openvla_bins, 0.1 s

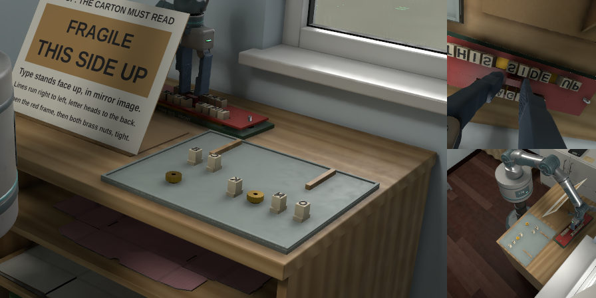R -86 -143 1728, -6 92 39, -76 -29 58, 34. Base. Camera 576, 6 -93 -37

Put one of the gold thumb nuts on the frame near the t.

136 128 118 128 128 128 98 128 128 128
